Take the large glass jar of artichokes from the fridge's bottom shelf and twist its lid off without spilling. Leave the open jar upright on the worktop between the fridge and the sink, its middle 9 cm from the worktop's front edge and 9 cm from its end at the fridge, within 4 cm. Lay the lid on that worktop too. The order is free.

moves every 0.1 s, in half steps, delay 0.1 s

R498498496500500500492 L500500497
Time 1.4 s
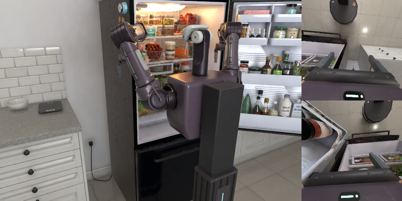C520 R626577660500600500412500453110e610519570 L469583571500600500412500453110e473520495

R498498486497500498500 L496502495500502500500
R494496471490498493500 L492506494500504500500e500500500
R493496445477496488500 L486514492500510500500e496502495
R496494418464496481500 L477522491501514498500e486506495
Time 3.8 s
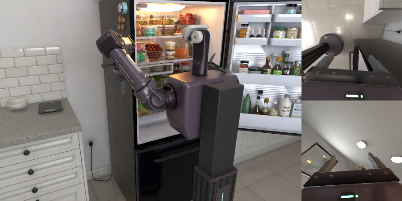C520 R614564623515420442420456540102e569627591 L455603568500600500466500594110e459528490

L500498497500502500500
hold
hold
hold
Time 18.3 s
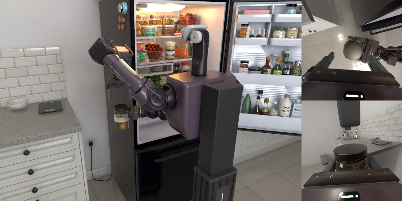C520 R448637567400500494494500600083e592649579 L454616567500600500599500514110e451535492

L506496499
hold
hold
hold
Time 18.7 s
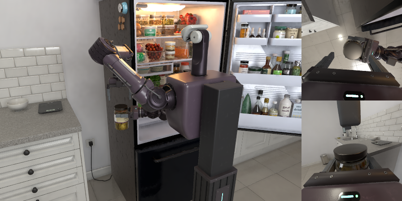C520 R448637567400500494494500600083e592649579 L454616567500600500599500514110e451535492

L504504498500500500486
L505512496500500500482
L507522498
L506528499
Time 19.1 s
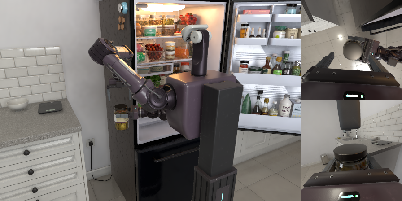C520 R448637567400500494494500600083e592649579 L454618567500600500599500515109e450536492

L507534498
L507536498
L507532498
L506522499e487518510
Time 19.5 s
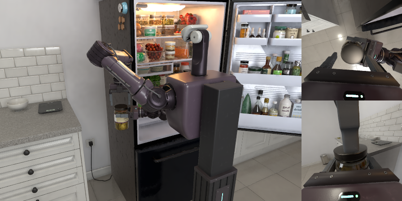C520 R448637567400500494494500600083e592649579 L455626567500600500599500514092e448539494

L506514499e486520509
L504508498e490516507
Le495508506
hold
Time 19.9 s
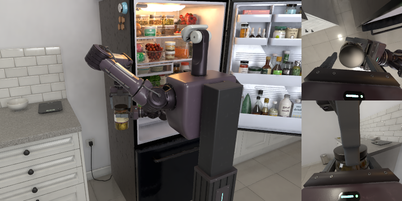C520 R448637567400500494494500600083e592649579 L455630567500600500599500514092e446542494

hold
L504498498500500500460
L503498500500500500460
L503498500500500500460
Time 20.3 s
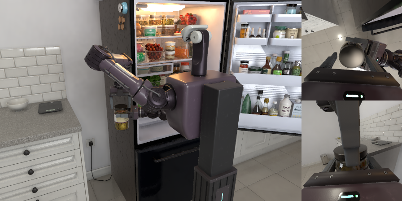C520 R448637567400500494494500600083e592649579 L455629567500600500599500514092e446542494

L504498498500500500460
L502498497502500501490
L502498497500500503490
L504498498499500502490
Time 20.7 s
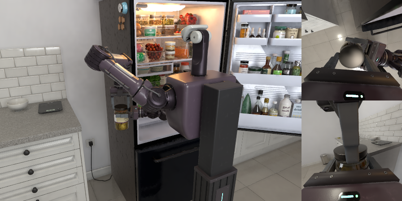C520 R448637567400500494494500600083e592649579 L455629567500600500599500514077e445542494

hold
hold
hold
L502498497
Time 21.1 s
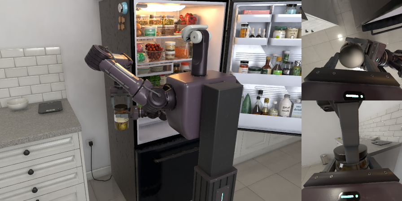C520 R448637567400500494494500600083e592649579 L455629567500600500599500514077e446542494

hold
hold
hold
L504498498500488500500
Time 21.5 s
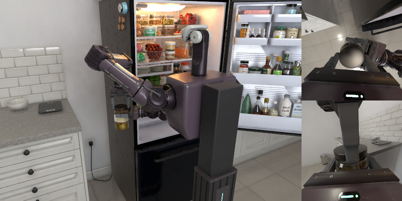C520 R448637567400500494494500600083e592649579 L455629567500600500599500514077e446542494

L504498498500476500500
L503496500502460501500
L503496500502442501500
L501496498499426502500
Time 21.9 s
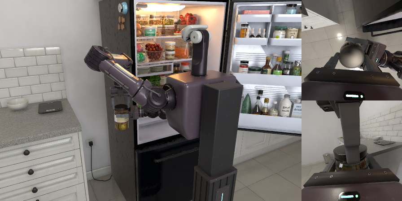C520 R448637566401500489489500599083e592648580 L455629567500600500595500530077e445544494

L501498498500414500500
L501498498500402500500e495510506
L502498497499398502500
L505496496499398502500
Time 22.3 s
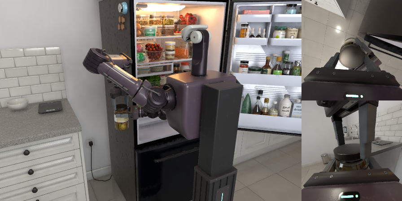C520 R447637567400500494494500600083e592649579 L455629567500600500558500582077e443546494

L506496499499396502500e494510508
L504498498500394500500e502496507
L504498498500394500500e505492506
L504496498500394500500
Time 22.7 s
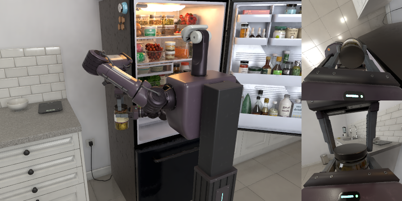C520 R448637567400500494494500600083e592649579 L455629567500600500482500598077e443547494

L504496498498396499500e497508508
L504496498498398499500e505494506
L504496498500400500500e505492506
L504496498500406500500
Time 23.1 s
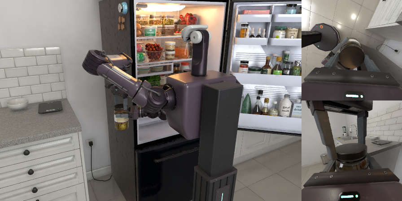C520 R448637567400500494494500600083e592649579 L455629567500600500418500557077e443546494

L504498498500416500500
L504498498500430500500e501500506
L503496500500448500500e510484503
L506486499500472500500
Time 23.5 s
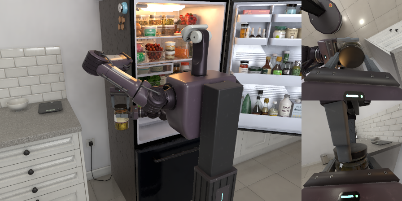C520 R448637567400500495495500600083e592649579 L455629567500600500400500501077e443546495

L506478499500490500500
L504484498
hold
hold
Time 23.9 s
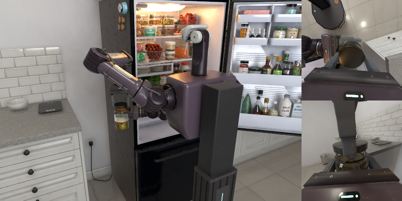C520 R448637567400500494494500600083e592649579 L455626567500600500400500492077e444545494

hold
L504488498500500500509
L503480500
L493472500502498501500
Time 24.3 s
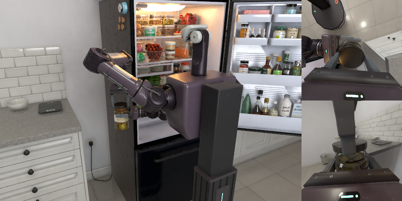C520 R448637567400500494494500600083e592649579 L455625567500600500400500492077e444545494

L476468499503496502500
L452472502506490505500e504494488
L428478504510486507500e501498486
L406488505511480508500e492510487
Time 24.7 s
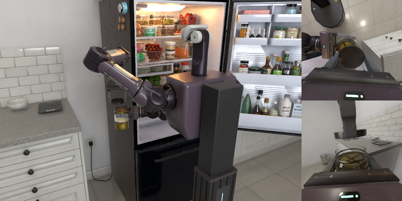C520 R448637567400500494494500600083e592649579 L446619568498600503401498487078e444544491

L391500506513476510500e486518489
L382514508516474512500e484524491
L380524508518472513500e483528493
L378534507518472513500e478538496
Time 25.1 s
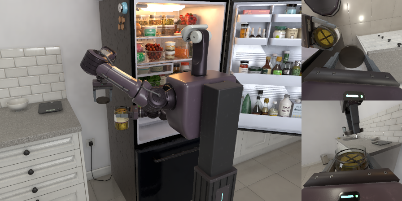C520 R448637567400500494494500600083e592649579 L421621570490599513405494469078e441549487

L378540507519470514500e468558499
L378544507519468514500e469566502
L376544506519468514500e474564508
L377542509521468515500e478564513
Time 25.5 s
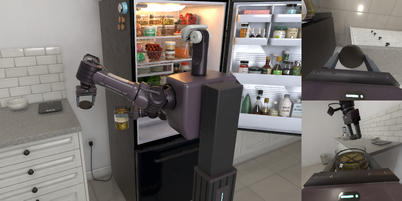C520 R448637567400500494494500600083e592649579 L393630572477595522416492447078e435561487

L376544506521468515500e483558520
L378544504519468514500
L376542506519468514500
L381540506521468515500
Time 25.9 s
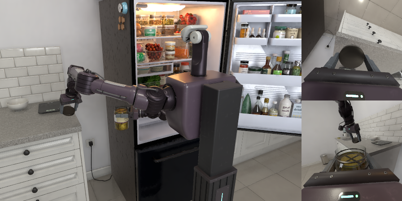C520 R448637567400500494494500600083e592649579 L365640573462588527432493427078e432571493

L388542507519470514500
L405544504516474512500
L429546505513480510500
L459542502510488507500
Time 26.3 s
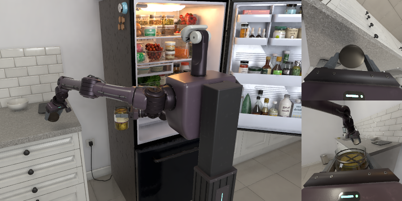C520 R448637567400500495495500600083e592649579 L341650574449581528449498414078e434582507

L483536500505494506500
L498526499
L506518499
hold
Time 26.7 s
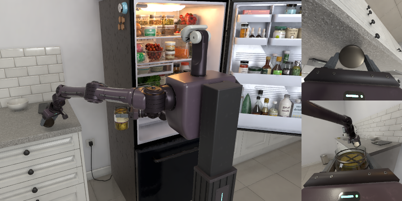C520 R448637567400500494494500600083e593649579 L336658575445579529453500412078e435588511

hold
hold
L508496496
hold
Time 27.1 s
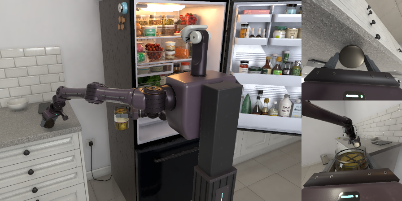C520 R448637567400500494494500600083e592649579 L336659575445579529453500412078e435588511

hold
hold
L511494496
hold
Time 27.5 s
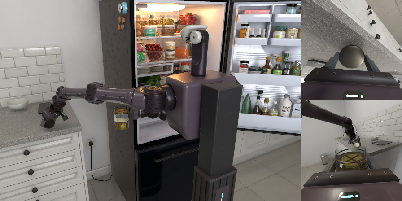C520 R448637567400500494494500600083e592649579 L336659575445579529453499412078e435588510

L509494494
hold
hold
L507498498
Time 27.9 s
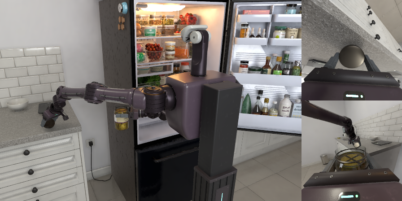C520 R448637567400500494494500600083e592649579 L337659575445579529453500412078e434587510

L507502498
L506506495
L506506495
L506506495
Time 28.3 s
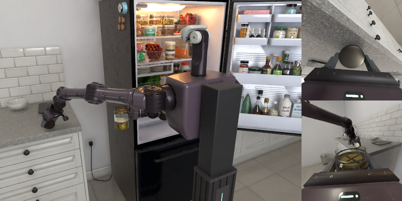C520 R448637567400500494494500600083e592649579 L337661575445579529453499412078e435589510

L507506498
L507508498500500500500
L510508497
R503496500 L510512497
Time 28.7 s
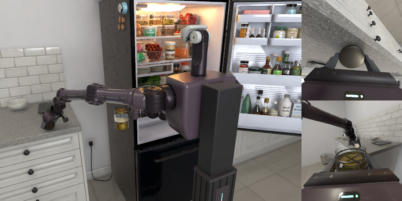C520 R448636567400500494494500600083e592649579 L336662575445578529453500412078e435590511

L511516496
R503498500 L508494496
R504496498 L505482496
hold
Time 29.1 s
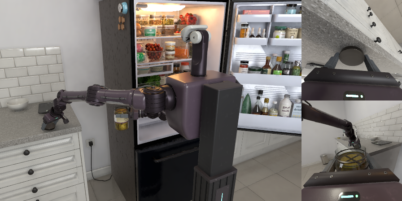C520 R447637567400500495495500600083e593649579 L336663575445579529453500412078e435590512

hold
L506494495502500501500
hold
L508498496500500500500
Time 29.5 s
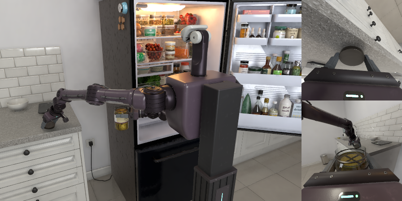C520 R448637567400500494494500600083e593649579 L336662575445579529453500412078e435590511

L510502497
L510504497
L510506497
L509508494
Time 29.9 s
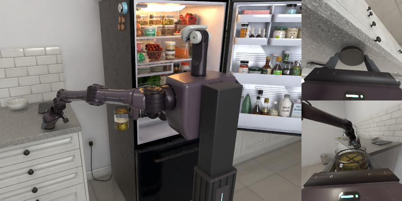C520 R448637567400500494494500600083e593649579 L336664575446579529453500412078e435591512

L508508493
L508508493
L507506498
L508508496
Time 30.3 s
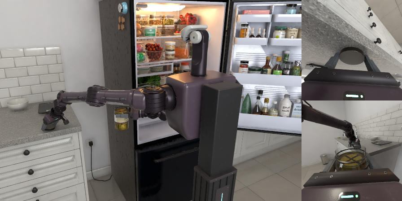C520 R448637567400500494494500600083e593649579 L336666575445579529453500412078e436593512

L508510496
L509512494
hold
hold
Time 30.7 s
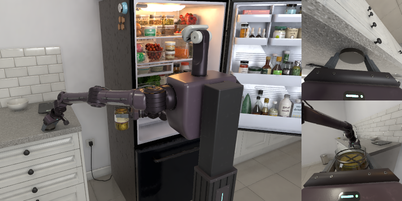C520 R448637567400500494494500600083e592649579 L336667575445578529453500412078e436594513

R500496500 L508510496498500496521
L508508496
L508506496498500499500
hold
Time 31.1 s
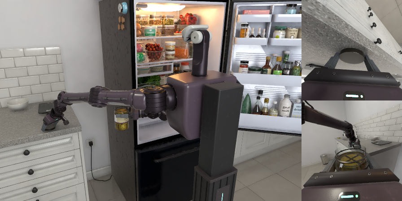C520 R448637567400500494494500600083e592649579 L336667575445579529453500412078e436594514

L509496494
L514488505
hold
R507494500 L508488499
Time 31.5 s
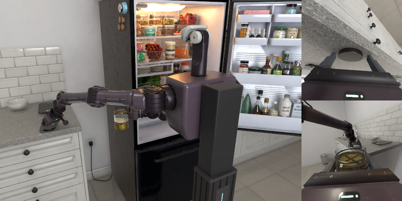C520 R447637567400500495495500600083e593649579 L336666575446579529453500412099e436592513

hold
L509494492
L508496493
hold
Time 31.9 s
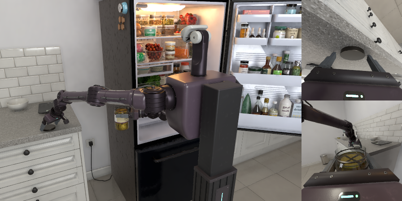C520 R448637567400500494494500600083e593649579 L337665575446579529453500412099e436592512

hold
hold
hold
hold
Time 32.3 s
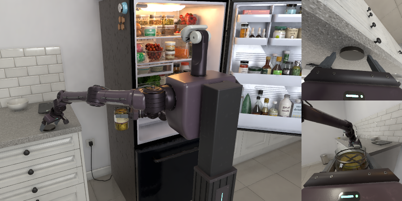C520 R448637567400500494494500600083e593649579 L336665575446579528453500412099e436592513

L512488497500500500505
L518478496500500500508
L526464492502502501500
L535454486502506501500
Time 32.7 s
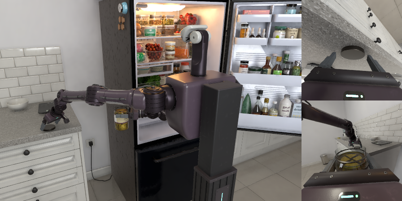C520 R448637567400500494494500600083e593649579 L338663575446579529453500412099e433588506

L548452486506514499500
L561456488510526500500
L574468487514542501500e495488392
L584480490517556500500e504498394
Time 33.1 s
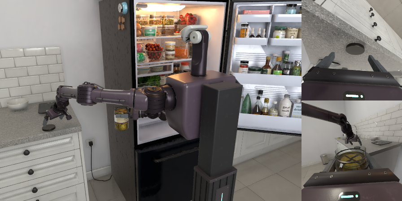C520 R448637567400500494494500600083e593649579 L349653572450577541440504420107e430582483

L594490490520564500500
L598492488524568501500
L600490486524570501500
L601492485524570501500
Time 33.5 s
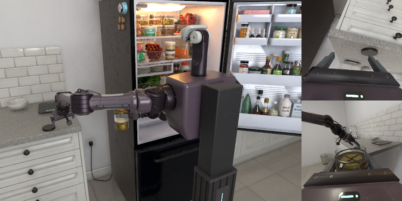C520 R448637567400500494494500600083e593649579 L369651570477568570410513458107e434586463

L603492484524570501500
L604492480523570499500
L604492477523570499500
L602492473524570501500
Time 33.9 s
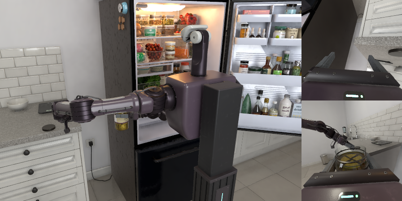C520 R448637567400500494494500600083e593649579 L391650566518554582402516511107e436588457

L602492473524570501500
L601494470523570499500
L602494473523570499500
L601492475523566499500
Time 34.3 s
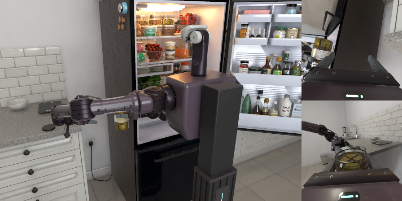C520 R448637567400500494494500600083e593649579 L412649560559540570421509560107e433587464

L598492485521558495500
L595494496516550492500
L591498508510538493500
L586498519506526495500
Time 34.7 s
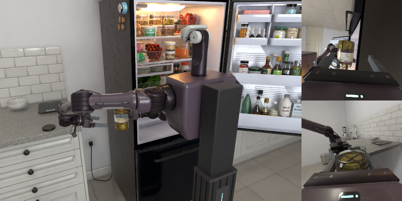C520 R448637567400500494494500600083e593649579 L433648559584529546452501588107e431584474

L581500522504514495500
L574498525501506498500
L565498523500502500500
L556496522
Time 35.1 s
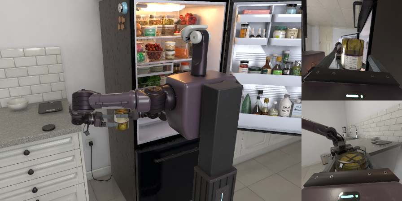C520 R448637567400500494494500600083e593649579 L450648564589526538461500592107e431587474

L546498519
L535498513
L524498508
L515496503502500501460
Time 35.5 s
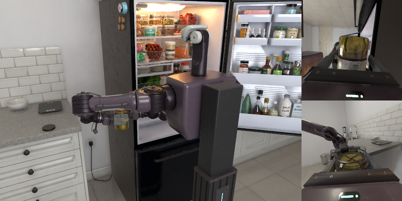C520 R448637567400500494494500600083e592649579 L458649568589526538461500592107e431589473

L510498500502500501460
L506498499500500500460
L504498498500500500460
R503494502 L505498496500500500460
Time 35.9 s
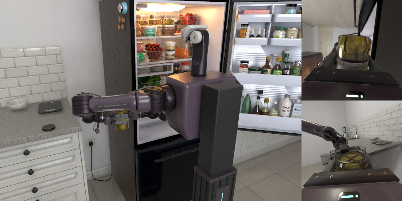C520 R448637566400500494494500600083e592649579 L459648569589526538461500592085e431589473

L504498498500500500490
L504498498500500500490
L504498498500500500490
hold
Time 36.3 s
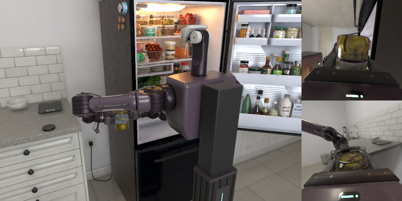C520 R448637566400500494494500600083e592649579 L459649569589526538461500592085e431589473

hold
hold
hold
hold
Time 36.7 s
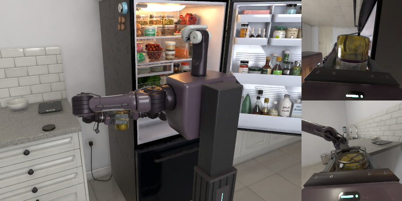C520 R448637567400500494494500600083e592649579 L459649569589526538461500592085e431589473

R504498498500500500500
hold
hold
R503496500
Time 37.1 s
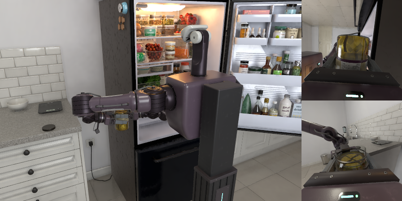C520 R448637566400500494494500600083e593649579 L460649569589526538461500592085e431589473

R503496500500500500524
L504496498
hold
hold
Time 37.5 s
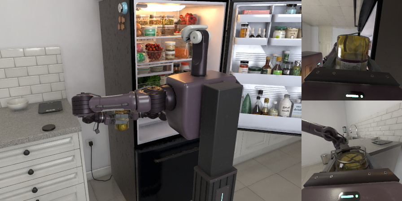C520 R448636567400500494494500600092e592649579 L460649568589526538461500592085e431589473

hold
hold
hold
R508500499 L498492499500498500500
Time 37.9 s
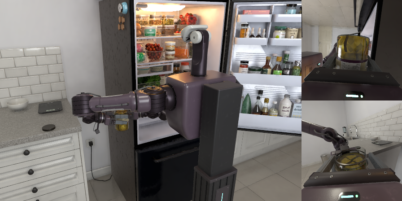C520 R448637566400500494494500600107e592649579 L460649568589526538461500592085e431589473

R514496501 L491494498500496500500
R523496502 L480494497500492500500
R530496503 L468494499501490498500
R542498501502500501500 L457494501503486500500
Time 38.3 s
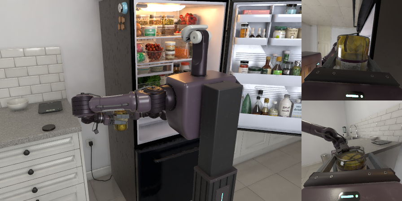C520 R451637567400500494494500600107e596649580 L456649569587526542457500590085e432590472

R550498500 L448494504502480501500
R556498502 L437492508500474500500
R556496502 L430492511500470500500
R550498502 L427494515500468500500
